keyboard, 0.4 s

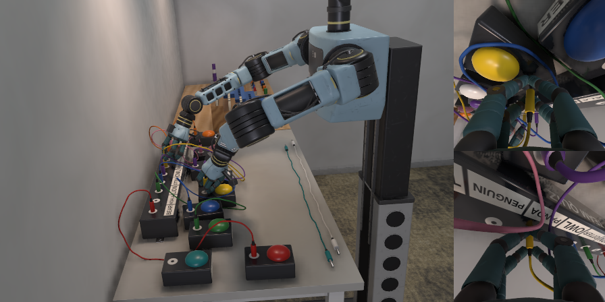R -268 603 1442, -47 83 -30, 51 -2 -86, 0, tips 19 -4 132, 19 7 132, -19 10 131, -19 -10 130. L -118 632 1243, -39 83 39, -70 0 -71, 0, tips 19 4 132, 19 -7 133, -19 -3 132, -19 5 131. Base. Camera 705, -3 38 92, 100 8 0

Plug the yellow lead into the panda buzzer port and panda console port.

L> d1 r10 z14 thumb 0 22 4 index 0 -25 5 middle 0 -23 5 ring 0 22 5
